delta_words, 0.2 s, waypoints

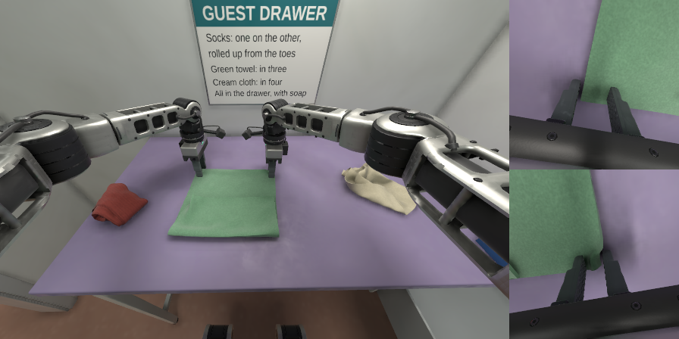R 58 413 433, 0 100 -9, 3 9 100, 23. L -189 413 444, 0 100 -9, -3 -9 -100, 36. Base. Head 0 43. Camera 1247, 0 68 73, 100 0 0

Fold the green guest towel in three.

R down 1 tipaway 0 close 23 L down 1 tipaway 0 close 36 B500500500
